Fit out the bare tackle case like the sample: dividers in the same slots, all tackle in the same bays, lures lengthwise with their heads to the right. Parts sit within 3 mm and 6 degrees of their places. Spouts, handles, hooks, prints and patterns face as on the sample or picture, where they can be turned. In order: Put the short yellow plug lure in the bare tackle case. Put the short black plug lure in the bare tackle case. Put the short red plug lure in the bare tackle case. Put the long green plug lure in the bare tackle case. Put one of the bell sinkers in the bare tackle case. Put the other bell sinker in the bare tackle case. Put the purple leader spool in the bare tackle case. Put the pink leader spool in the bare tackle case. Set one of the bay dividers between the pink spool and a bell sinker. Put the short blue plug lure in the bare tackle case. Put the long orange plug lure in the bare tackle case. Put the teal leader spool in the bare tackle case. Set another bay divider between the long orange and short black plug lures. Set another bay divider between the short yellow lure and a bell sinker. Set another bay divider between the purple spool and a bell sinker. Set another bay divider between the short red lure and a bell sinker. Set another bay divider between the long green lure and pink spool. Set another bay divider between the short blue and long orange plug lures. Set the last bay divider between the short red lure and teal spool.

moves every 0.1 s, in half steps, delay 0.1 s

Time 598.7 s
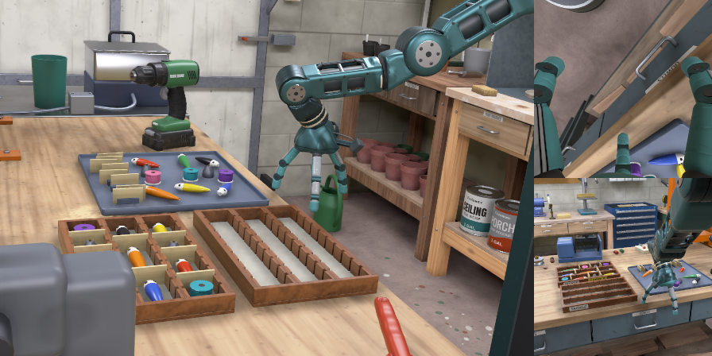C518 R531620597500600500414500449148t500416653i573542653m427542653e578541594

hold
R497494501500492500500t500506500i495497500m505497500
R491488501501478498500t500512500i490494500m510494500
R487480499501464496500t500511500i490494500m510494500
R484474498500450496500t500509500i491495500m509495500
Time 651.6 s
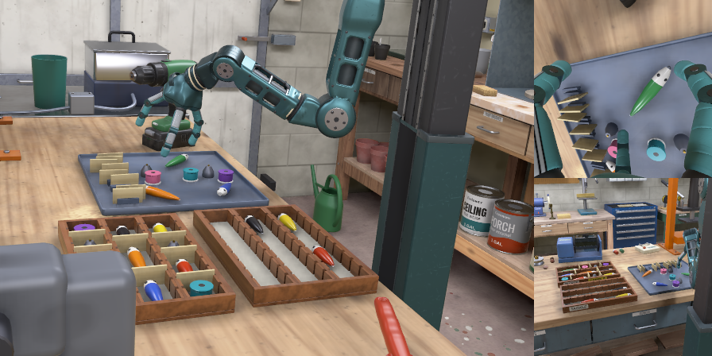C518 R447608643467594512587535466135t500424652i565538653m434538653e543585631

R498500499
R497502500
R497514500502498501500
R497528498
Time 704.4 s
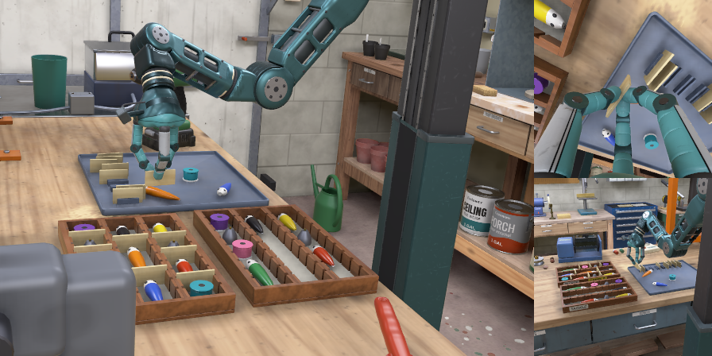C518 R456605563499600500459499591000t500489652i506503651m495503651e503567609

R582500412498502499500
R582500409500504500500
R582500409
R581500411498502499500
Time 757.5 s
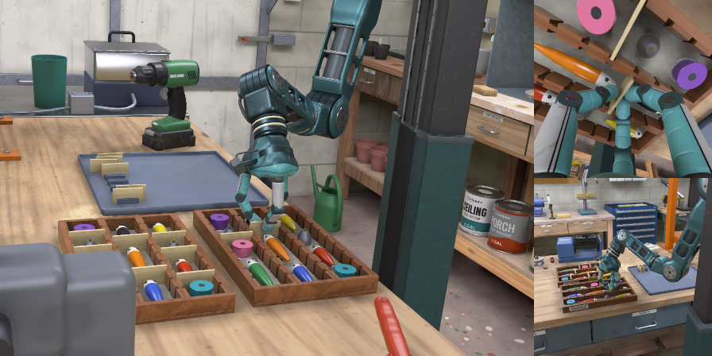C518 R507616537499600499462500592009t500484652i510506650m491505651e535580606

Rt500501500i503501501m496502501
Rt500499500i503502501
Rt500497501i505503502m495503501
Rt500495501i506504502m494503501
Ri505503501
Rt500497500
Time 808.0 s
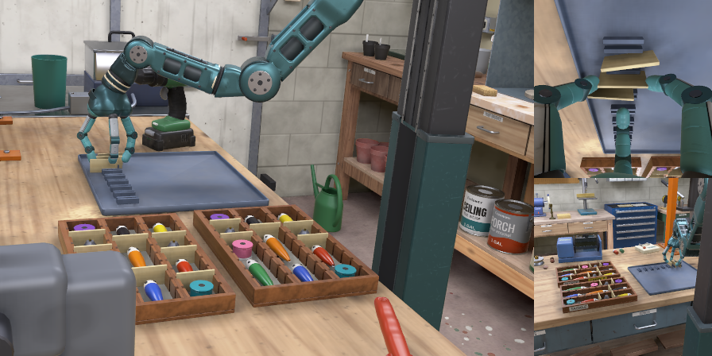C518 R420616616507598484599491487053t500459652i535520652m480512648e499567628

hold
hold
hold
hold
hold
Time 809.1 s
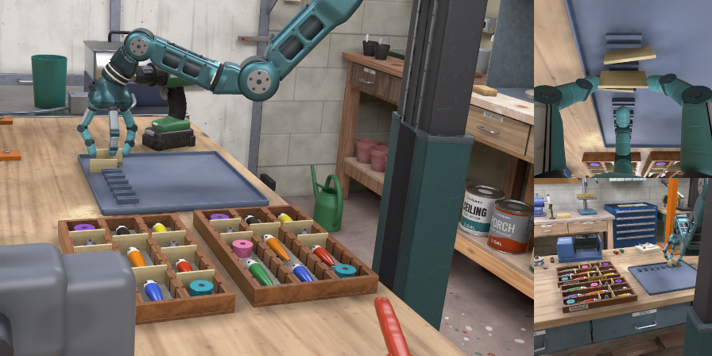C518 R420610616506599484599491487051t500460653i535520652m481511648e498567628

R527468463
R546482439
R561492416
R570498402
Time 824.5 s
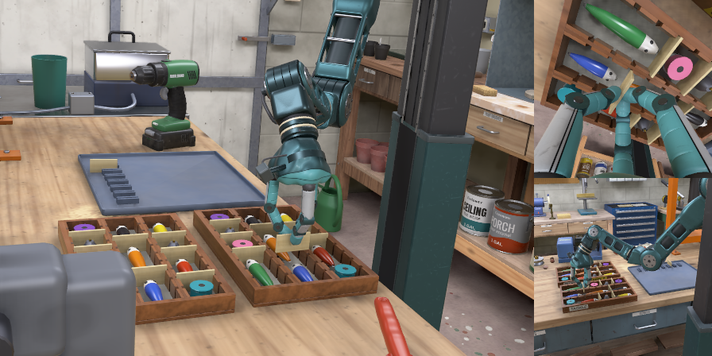C518 R518608508500600500462500593000t500489653i506503651m494503651e534569584

R502504501496500502500
R503510502493500502500
R503510502
R502508501
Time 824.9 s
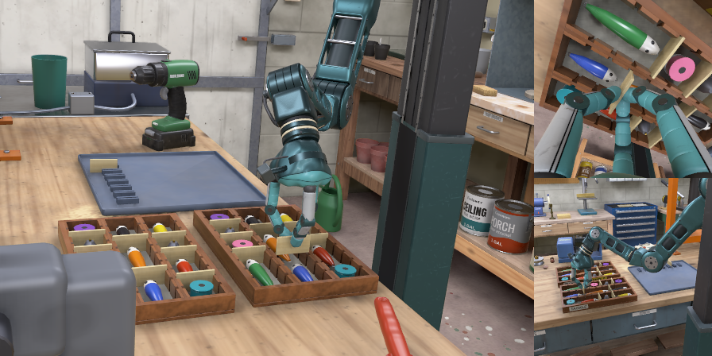C518 R518609508499600497462502593000t500489653i506503651m494503651e534570586

R500508500
R500510500
hold
hold
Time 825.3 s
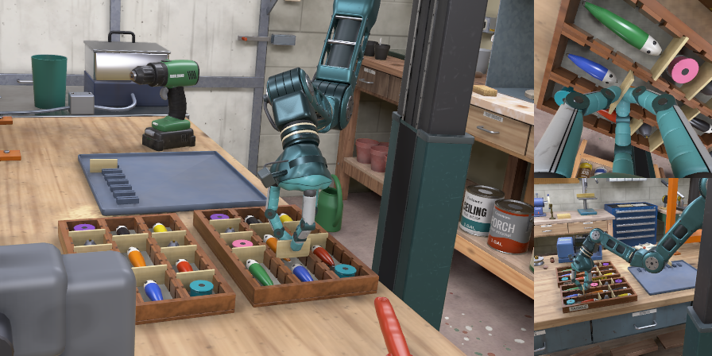C518 R518611508499600497462503593000t500489653i506503651m494503651e535570587

hold
R500504500
R500508500
R500514500
R499520502
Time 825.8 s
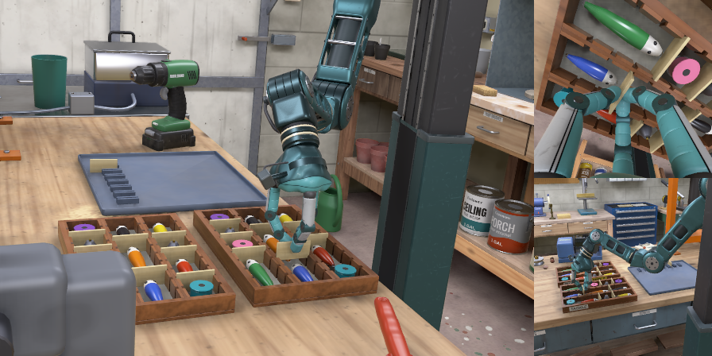C518 R518612508499600497462503593000t500489653i506503651m494503651e535571587

R499518502
R500512500t500520489i480488485m520488485
Rt500507497i493496496m507496496
R499504502t500499500i501500500m499500500
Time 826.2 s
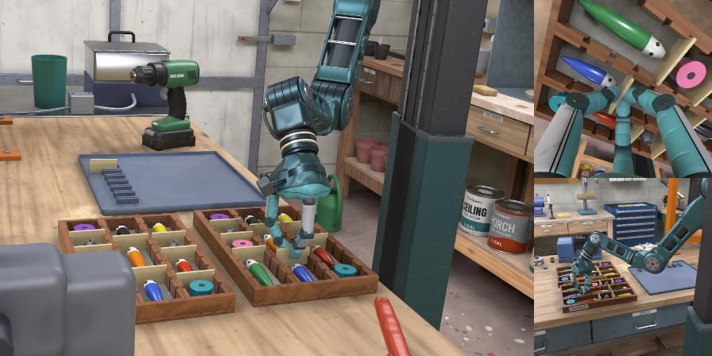C518 R518615508499600497463503593000t500489653i506503651m494503651e535571587

Rt500499500
Rt500499499i501501499m499501499
Rt500499499i502501499m498501499
Rt500497499i504503500m496502500
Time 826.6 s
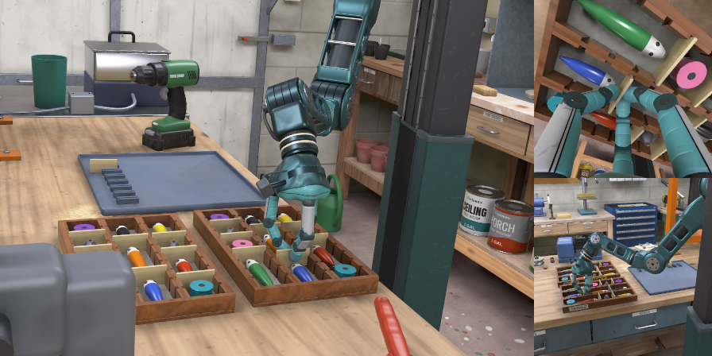C518 R518615508499600497462503593004t500486654i507504652m493504652e535571587

Ri505503501m495503501
hold
Rt500501500
hold
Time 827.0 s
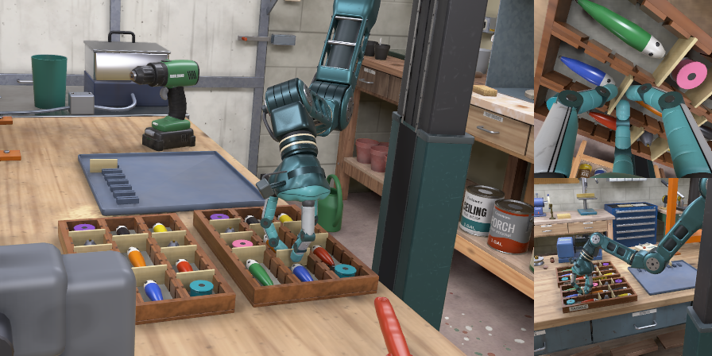C518 R518616508499600497462503593013t500483653i512507652m488507652e535571587

hold
R500482500
R501468498
R502472494503500500500
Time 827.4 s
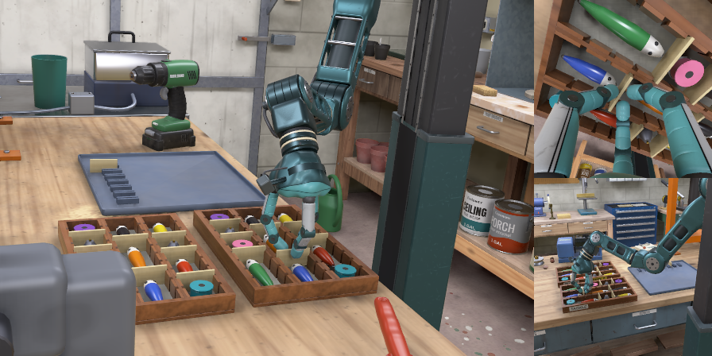C518 R518613508499600497462503593013t500484653i513507652m487507652e535571587

R503484492507500498500
R504496488
R504504485
R502510491
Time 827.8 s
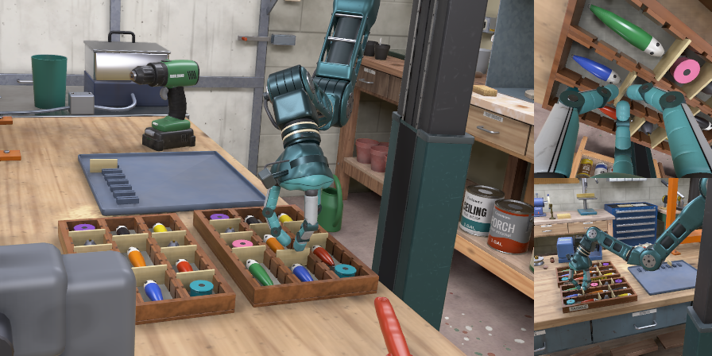C518 R519610506500600500462500593013t500485653i513507652m487507652e534568584

R501512498
R502512501
R502514501
R500512500i501501501
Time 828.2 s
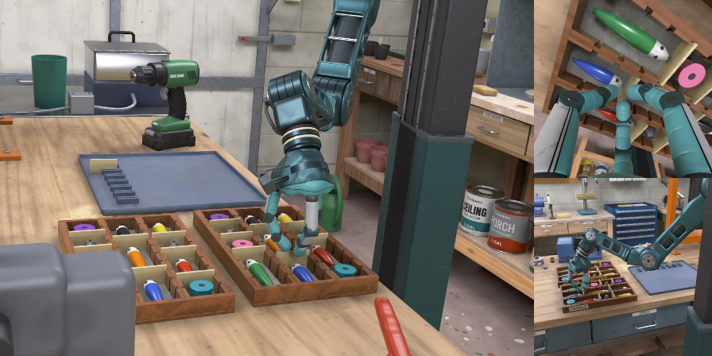C518 R519612506500600499462501593013t500485653i513507652m488507652e534568583

R500506500m499501501
R500494500
R500482500
R500484500
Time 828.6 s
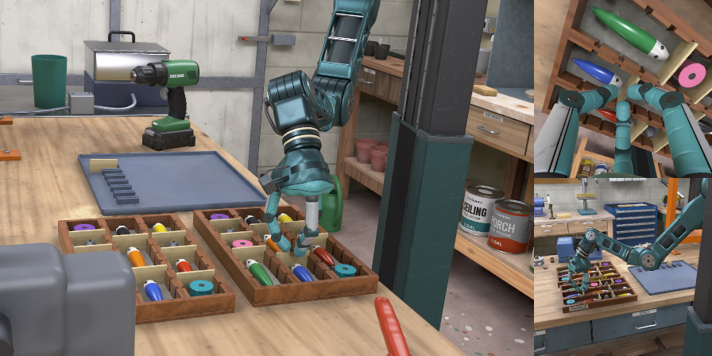C518 R519611505500600500462500593014t500484653i513508653m487508653e534568583

hold
hold
hold
R486490514
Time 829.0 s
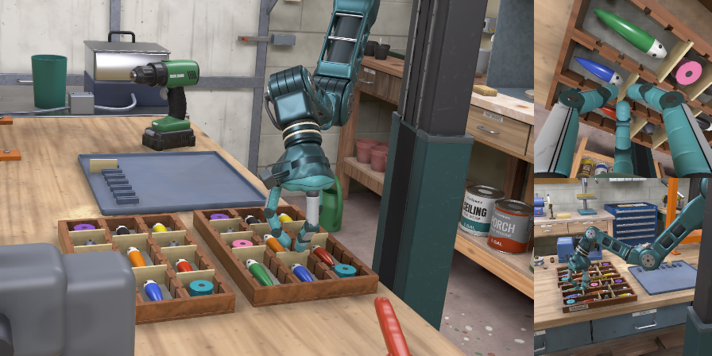C518 R519610506500600500462500593014t500484653i513508653m487508653e534568583

R468482534500502500500
R447486557
R429494577500502503500t500498500i502501500m498501500
R418500588t500497500m497502500
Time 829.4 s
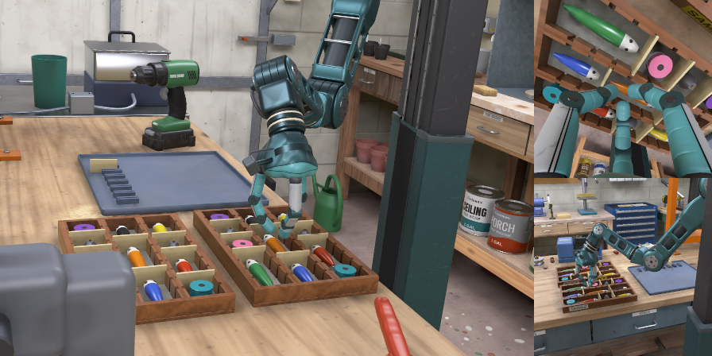C518 R513607512500600499463501593014t500484653i513508653m487508653e532570587

R413500594500502503500m498501500
R410500595i501501500
R410500595502502501500
R413502594502502501500
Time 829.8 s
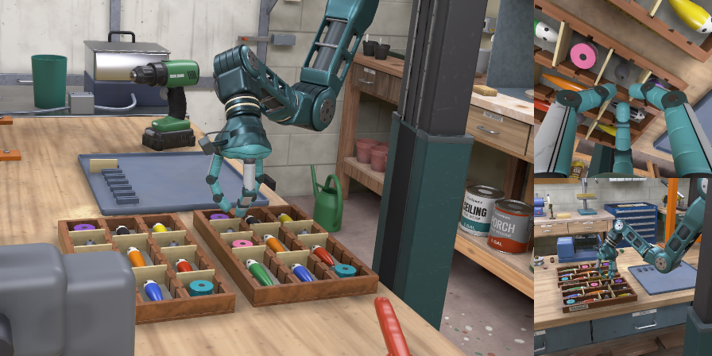C518 R491607535498600499465501594019t500482653i515509653m485509653e526574599

R411500596500502503500
R411500596500502503500
R410500594500502503500
R410500594500502503500
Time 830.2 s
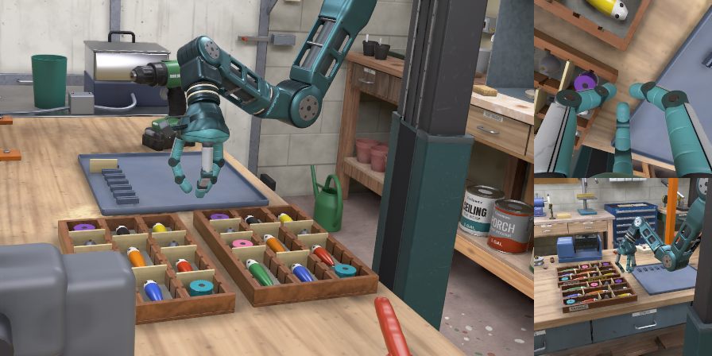C518 R472607556496600498466501594020t500482653i516509653m485509653e519575608

R410500594502504501500
R410500594502504501500
R413500594500502503500
R411500596500502503500
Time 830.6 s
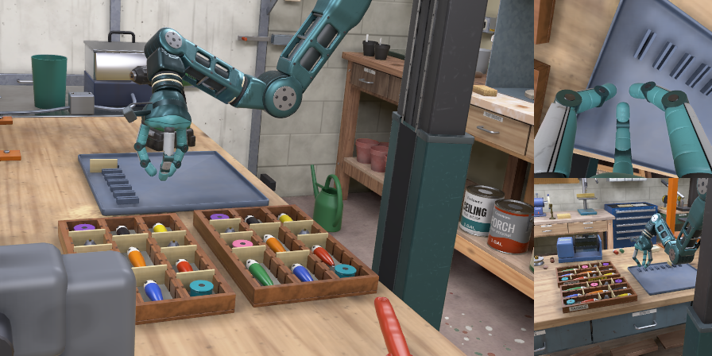C518 R455607575496600498468500595020t500482653i516509653m485509653e509572615

R411500596500502503500
R410500594500502503500
R411500593500502503500
R418500588500502503500
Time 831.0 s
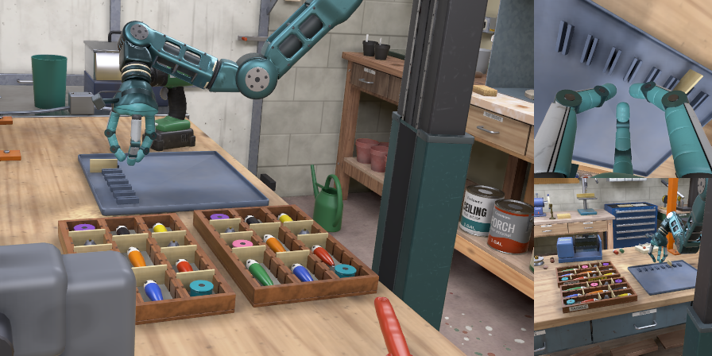C518 R432608598494600498469501595020t500482653i516509653m485509653e496565623

R428500578500502503500
R444500561
R461500543
R480500522
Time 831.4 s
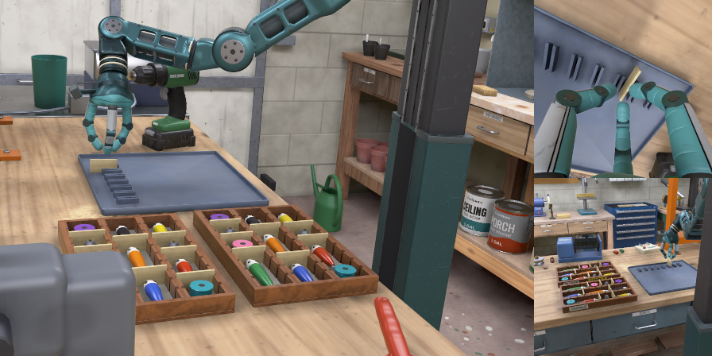C518 R418608614493600497470501596020t500482653i516509653m485509653e484552631

hold
hold
hold
hold
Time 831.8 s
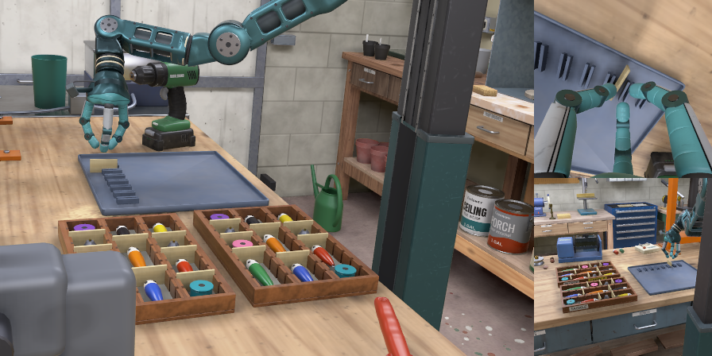C518 R416608616493600498470500596020t500482653i516509653m485509653e481549633

R501514498500502500500
R502526497
R502532497
R501530498t500504500i497498500m503498500
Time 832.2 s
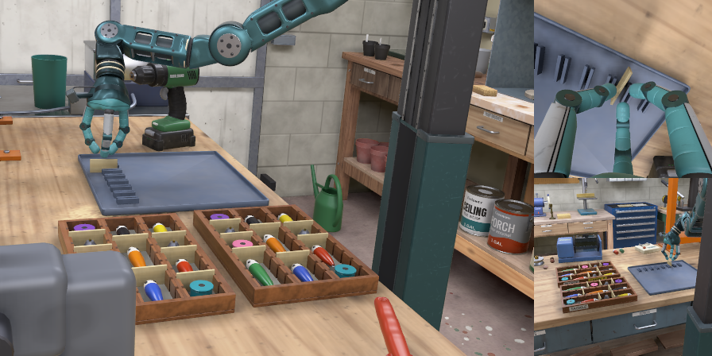C518 R417611615493600498471500596020t500482653i516509653m485509653e482550633

R500522500t500506500i495497500m505497500
R499512502t500506500
R500506500t500506500i494497500m505497500
R500504500t500506500i495497500m505497500
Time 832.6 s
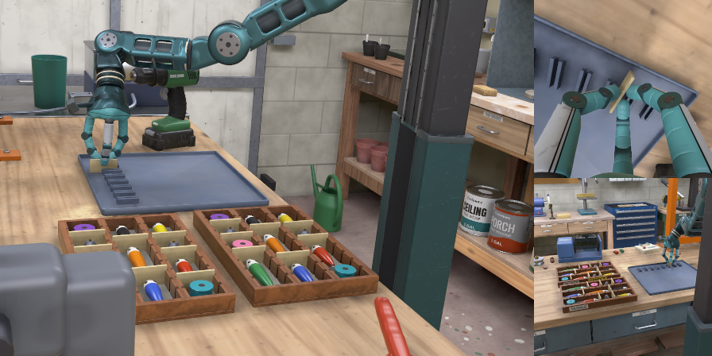C518 R417615615493600498471500596010t500487653i512507653m488507653e481549633

Rt500500499i494497499m501499499
Rt500503498i497498498m503499498
Rt500512494i487493492m513493492
Rt500521489i479488484m522487485
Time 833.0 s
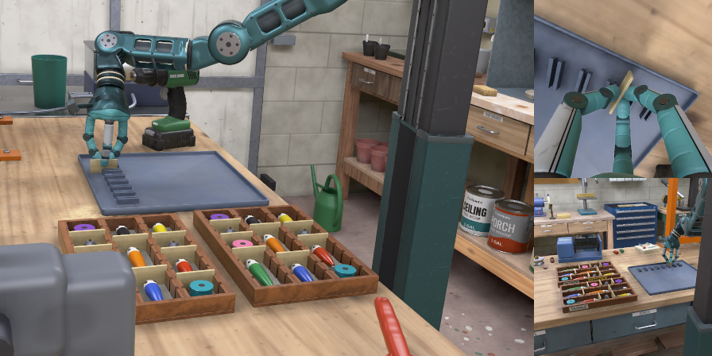C518 R417616615493600498471500596005t500488653i508505653m491505652e481549633

Rt500526484i473484478m527484479
Rt500526483i475485479m525485480
Ri476485480m524486481
Rt500525484i476485480m523486481
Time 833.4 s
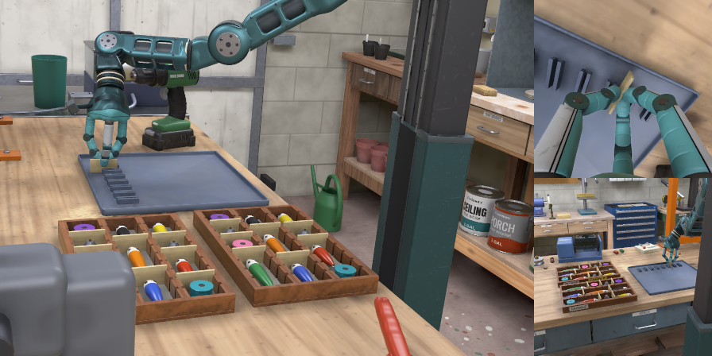C518 R417616615493600498471500596000t500489653i506503651m494503651e481549633

Ri476485480m523485481
R498498499i476485480m523485481
R500482500i476485480m523485481
R500466500t500526484i477485480m523485481
R504458498i477484480m522485481
R510456490i477484481m522484482
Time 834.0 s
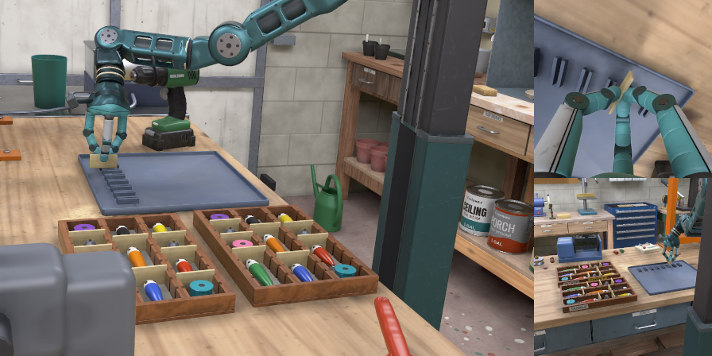C518 R416612615492600498471500596000t500489653i506503651m494503651e482550633

R527466473i477484481m522484482
R549480454i477484481m522484482
R571490433i477484481m522484482
R583496421500498500500i477483481m522484482
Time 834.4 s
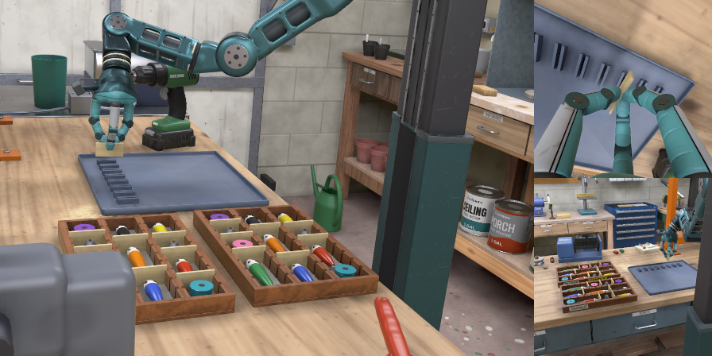C518 R421605611492600498471500596000t500489653i506503651m494503651e487557630

R590500415i478483481m522484482
R590500415i478483481m521483482
R590500418500498500500i478483481m521483482
R591500417i478483481m521483482
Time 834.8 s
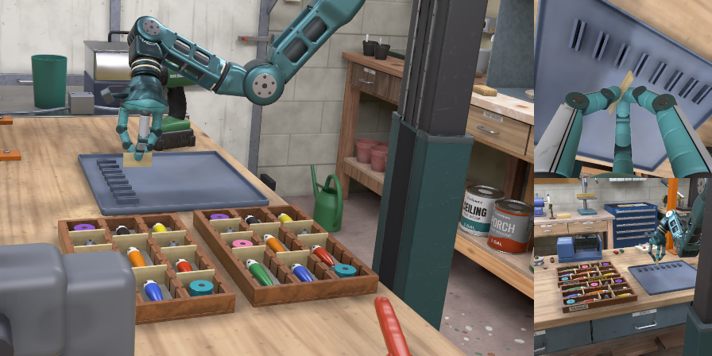C518 R442604592492600498470500596000t500489653i506503651m494503651e502569622

R591500417498498499500t500526483i478483481m521483482
R593500418498498499500i478482481m521483482
R592500420498498499500i479482481m521483482
R592500420498498499500i479482481m520483482
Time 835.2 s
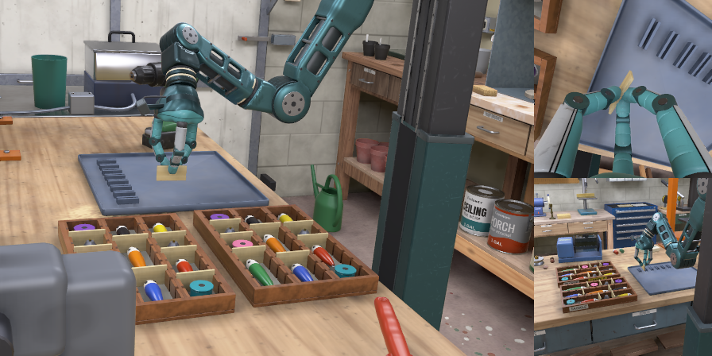C518 R462604573492600498469500595000t500489653i506503651m494503651e516576616

R592500420i479482481m520483482
R591500417500498500500t500527483i479482481m520482482
R591500417i479482482m520482483
R591500417498498499500i479482482m520482483
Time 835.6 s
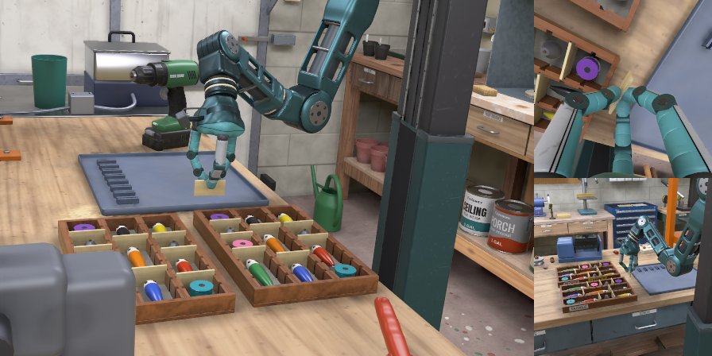C518 R482604555492600498468499595000t500489653i506503651m494503651e526579610

R591500417498496499500i479482482m520482483
R590500418i480482482m520482483
R590498418498498499500i480482482m519482483
R591498417498498499500i480482482m519482483
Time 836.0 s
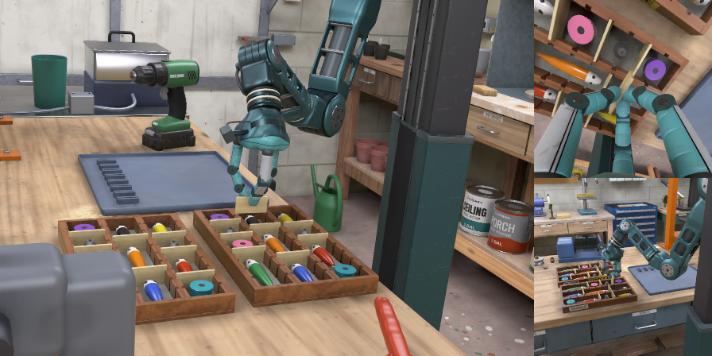C518 R503605537492600498466499594000t500489653i506503652m494503651e533578604

R591500417498498499500i480482482m519482483
R590500418498496499500t500527482i480482482m519482483
R585502425i480482482m519482483
R575506434i480482482m519482483
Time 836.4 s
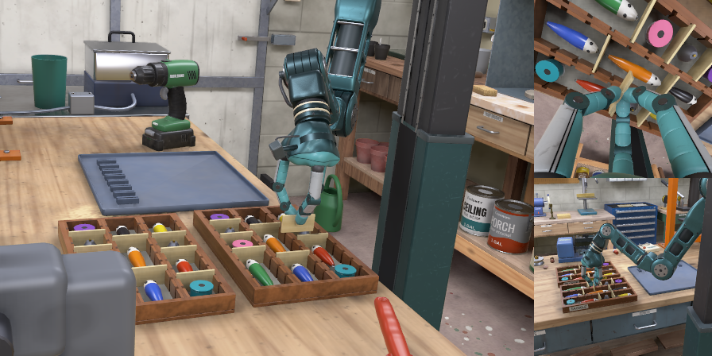C518 R523604519492600498464499593000t500489653i506503651m494503651e539575593

R556514452498498499500i481482482m518482483
R534520470i481482482m518482483
R516514487i481482482m518482483
Ri481481483m518482484
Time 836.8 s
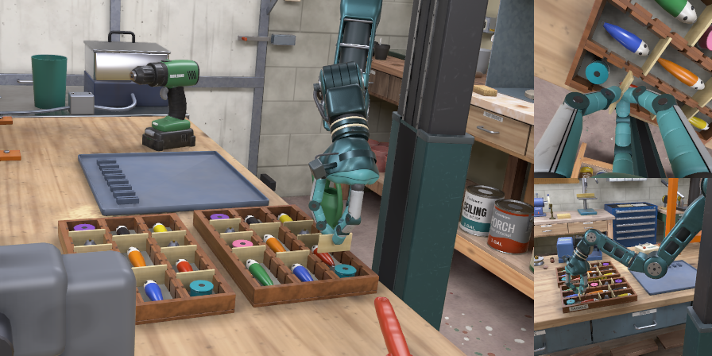C518 R536607507493600498463500593000t500489653i506503651m494503651e544572587

Ri481481483m518482484
Ri481481483m518482484
Rt500528482i482481483m517482484
R500506500497498500500i482481483m517482484
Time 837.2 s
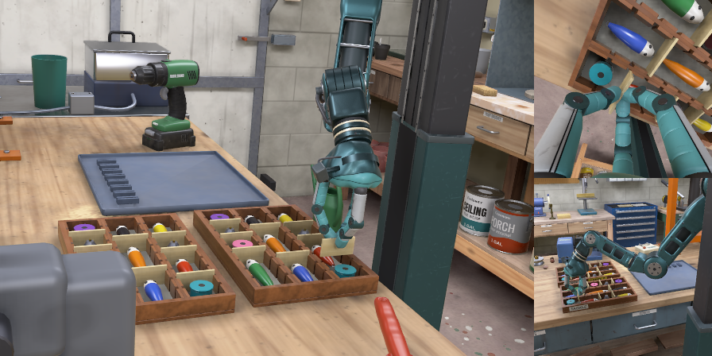C518 R536608507493600497463500593000t500489653i506503651m494503651e544572587

R500510500496498499500i482481483m517482484
R500510503497500498500i482481483m517481484
R500508503i482481483m517481484
R500508500i482481484m516481485
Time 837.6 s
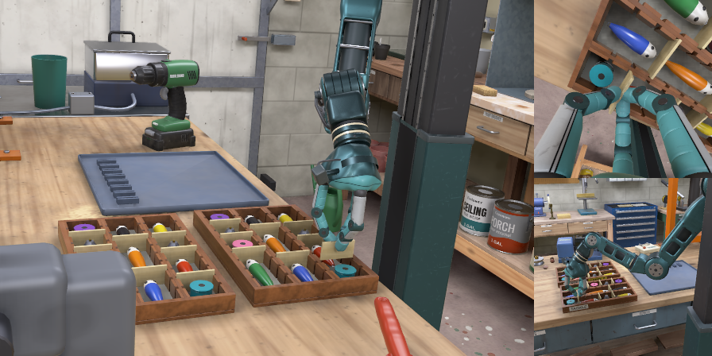C518 R536610507494600495462502593000t500489653i506503651m494503651e544573588

R500510500i483481484m516481485
Rt500528481i483481484m516481485
Ri483481484m516481485
Ri483481484m516481485
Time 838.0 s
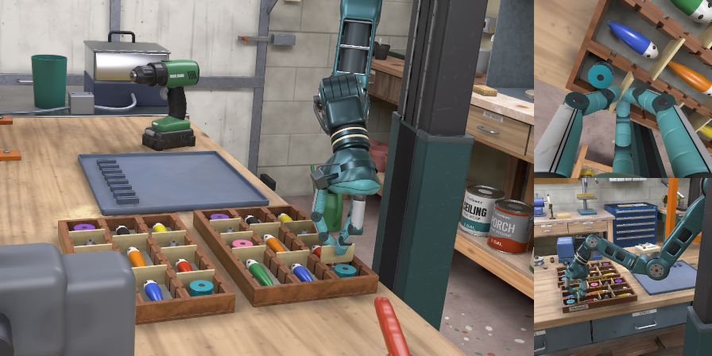C518 R536611507494600495462503593000t500489653i506503651m494503651e544573589

Rt500525485i474485478m525485479
R500502500
R500508500
R499514502
R499514502
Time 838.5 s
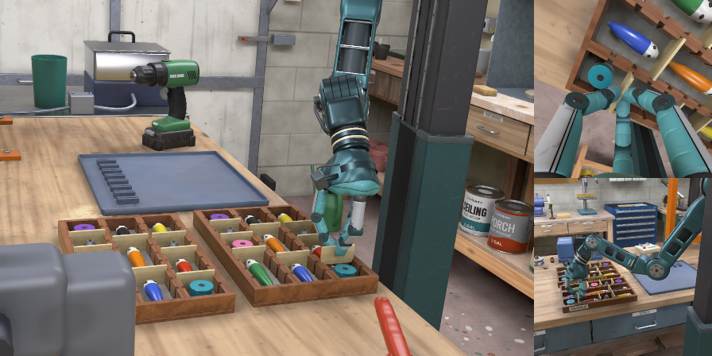C518 R536611507494600495462503593000t500489653i506503651m494503651e544573589

R498512499t500521488i479488483m521488484
R498508499t500508496i491495495m508495495
Rt500499500i501500500m499500500
Rt500499500
